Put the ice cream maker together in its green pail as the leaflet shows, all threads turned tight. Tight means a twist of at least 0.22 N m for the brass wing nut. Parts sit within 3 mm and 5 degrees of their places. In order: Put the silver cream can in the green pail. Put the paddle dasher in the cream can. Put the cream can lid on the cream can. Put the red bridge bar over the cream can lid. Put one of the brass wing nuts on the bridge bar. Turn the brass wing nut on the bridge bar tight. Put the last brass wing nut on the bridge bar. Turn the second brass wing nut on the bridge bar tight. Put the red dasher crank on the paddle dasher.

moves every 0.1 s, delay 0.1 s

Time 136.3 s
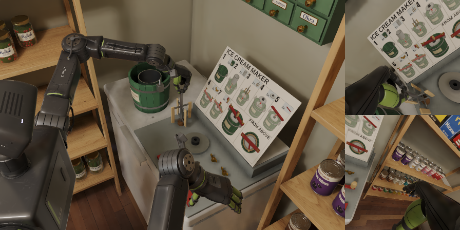C544 R529686360500600499600500507096t515488623i521606624m504606625r487607622l472604602e486657286 L512699497500600500412500452000t515463624i517446626m506457569r490460561l479461556e413646494

L499497499m500500497r500500497l500500498
L499494499
L498488499m500500497r500499498l500499498
L498481499
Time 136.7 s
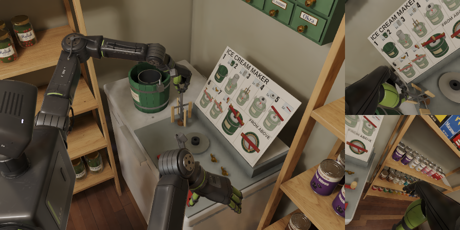C544 R529686360500600499600501507096t515488623i521606624m504606625r487607622l472604602e486657286 L512698497500600500412500452000t515463624i517446626m507456566r491460559l479461553e413646494

L498475500
L497465501500499500500t503484494m500499498r499499499l500499499
L495457502500498500500
L494451503500497500500
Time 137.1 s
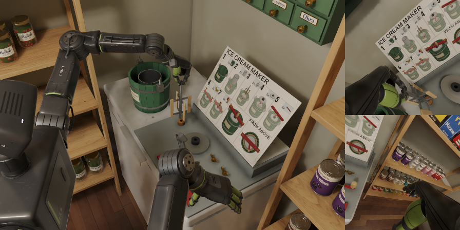C544 R529686360500600499600501507096t515488623i521606624m504606625r487607622l472604602e486657286 L511686498500600500413500451000t515463624i517446626m507456563r490459557l478459552e412643493

L493447505501496501500r500499499l500499499
L491443507501495500500
L488443510500493500500
L484447515500490500500
